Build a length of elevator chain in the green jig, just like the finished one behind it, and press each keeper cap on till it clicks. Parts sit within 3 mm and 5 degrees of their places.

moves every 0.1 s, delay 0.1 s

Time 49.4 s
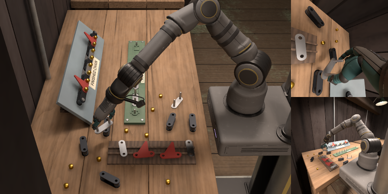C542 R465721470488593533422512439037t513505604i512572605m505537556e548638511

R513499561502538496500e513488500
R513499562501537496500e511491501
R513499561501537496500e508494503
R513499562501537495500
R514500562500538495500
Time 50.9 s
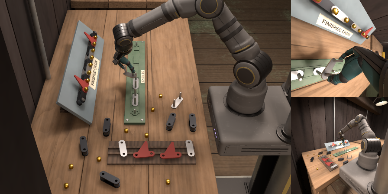C542 R484721544544590498442531575037t513505604i512572605m505537556e552639522

R516510560496537498500
R515518555496536499500
R512521543497531499500
R508519530498525499500
R505512517499515500500
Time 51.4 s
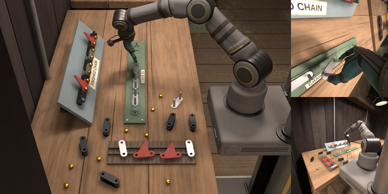C542 R490726568537587469490537592037t513505604i512572605m505537556e547652532

hold
hold
hold
hold
hold
hold
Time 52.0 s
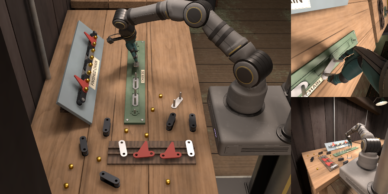C542 R491728571534587465499537593037t513505604i512572605m505537556e547654533

R499499499
hold
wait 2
R499503500
R499507500
R499509501
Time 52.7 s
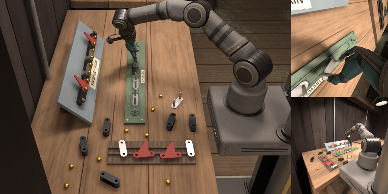C542 R491729571534587465499537593037t513505604i512572605m505537556e546655533

R500508501
R500505501502500500500
R500503500505500500500
R500502498511500500500
R500503495517500501500e498486487
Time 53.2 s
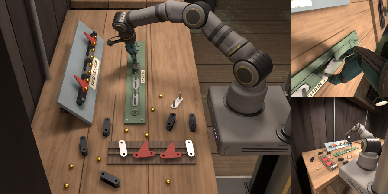C542 R491731571534588467499536593037t513504604i512572605m505537556e546655532

R500504491522500500500e497485483
R500505490523500500500e494488480
R500505491521500500500
R499504493516500500500t499507500i501494500
R500502495510500500500
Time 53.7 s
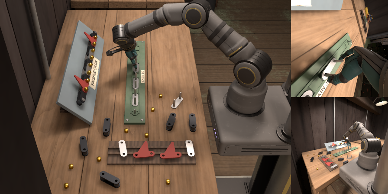C542 R491733569534594492499509600037t513504604i512571605m505537556e544650526

R500501497505500500500
hold
hold
R500500500
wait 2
Rt500503500i500497500
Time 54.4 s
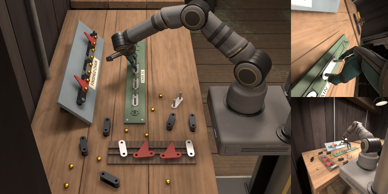C542 R491734568534594500499500600039t512504604i513574605m505537556e543650523

Rt501500500i500500501
Rt500499500i500501500
Rt500498500i500501500
Rt500498500i500502500
Rt500497500i500503500
Rt500496500i500504500m500500502
Rt500497500m500500504
Rm500500505
hold
R500494499t500501500m500500502
R499484498500498501500
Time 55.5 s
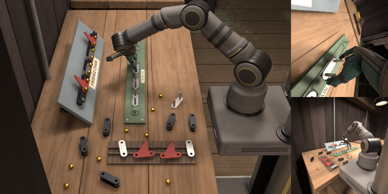C542 R491734568534594500499500600046t512499604i513578605m505537561e543650523

R497476491500492502500
R493473478500482504500
R490479464499473505500
R488487453498467506500
R489494449498464506500
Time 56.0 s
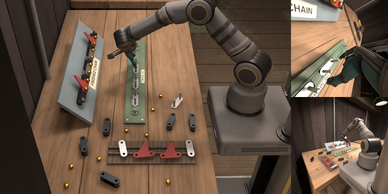C542 R489726563530595505484500599045t512500604i513578605m505537562e548642520

R491498448497464507500e525473485
R495499450496464506500
R499499453495464506500
R502499456494464505500
R506500460494463505500
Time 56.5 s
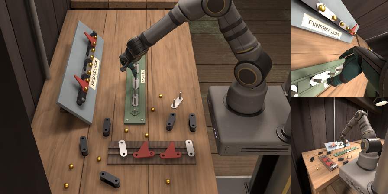C542 R485725543517598513438500579045t512500604i513578605m505537562e557631513

R509500463493464504500
R514500466493464504500
R516500470493465503500
R519500475493467502500
R519501479493469501500e523495512
